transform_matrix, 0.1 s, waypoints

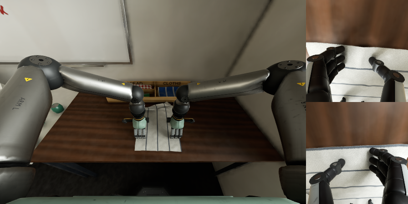R 459 -135 18, -1 0 -100, -100 0 1, 55, tips 0 -37 145, 23 36 146, 0 36 146, -23 36 146. L 459 75 18, 0 0 -100, 100 0 0, 55, tips 0 37 145, 23 -36 146, 0 -36 146, -23 -36 146. Base. Head 0 46. Camera 134 0 616, 70 0 -72, 0 -100 0
right matrix: 0.003 -1.000 -0.008 0.459 -1.000 -0.003 0.001 -0.135 -0.001 0.008 -1.000 0.018; gripper: 0.055; thumb: 0.000 -0.037 0.145; index: 0.023 0.036 0.146; middle: 0.000 0.036 0.146; ring: -0.023 0.036 0.146
left matrix: 0.004 1.000 -0.005 0.459 1.000 -0.004 0.000 0.075 0.000 -0.005 -1.000 0.018; gripper: 0.055; thumb: 0.000 0.037 0.145; index: 0.023 -0.036 0.146; middle: 0.000 -0.036 0.146; ring: -0.023 -0.036 0.146
base: 0.000 0.000 0.000
head: 0.000 0.799

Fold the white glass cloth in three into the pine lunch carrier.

right matrix: 0.015 -1.000 -0.011 0.462 -1.000 -0.015 0.003 -0.135 -0.003 0.011 -1.000 0.013; gripper: 0.030; thumb: 0.000 -0.019 0.141; index: 0.023 0.027 0.145; middle: 0.000 0.027 0.145; ring: -0.023 0.027 0.145
left matrix: 0.004 1.000 0.000 0.462 1.000 -0.004 -0.001 0.075 -0.001 0.000 -1.000 0.014; gripper: 0.030; thumb: 0.000 0.019 0.141; index: 0.023 -0.026 0.145; middle: 0.000 -0.026 0.145; ring: -0.023 -0.025 0.145
head: 0.004 0.795
